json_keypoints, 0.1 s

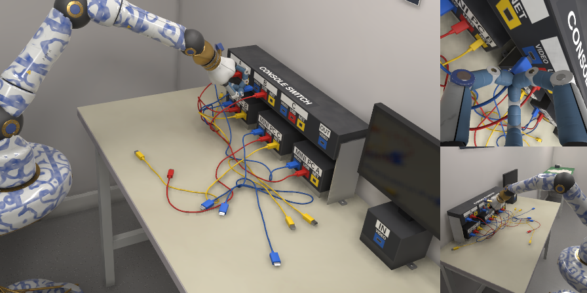R 762 -23 176, 72 -1 -70, 31 -89 33, 1, tips 0 -9 133, 5 3 131, -8 6 133. Base. Camera -51 -1284 909, 43 73 -53, 88 -47 7
{"arm": {"points": [676.3, -22.0, 259.2, 759.3, -13.9, 172.3, 765.6, -32.3, 179.0], "thumb": [0.0, -8.7, 133.3], "index": [4.7, 3.4, 131.1], "middle": [-8.4, 6.1, 133.4]}, "base": [0.0, 0.0, 0.000]}

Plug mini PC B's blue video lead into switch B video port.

{"arm": {"points": [681.7, -24.0, 256.8, 764.8, -16.1, 170.1, 770.9, -34.0, 176.6], "thumb": [0.0, -0.6, 127.3], "index": [-3.3, -1.6, 125.0], "middle": [1.6, -0.9, 124.4]}}
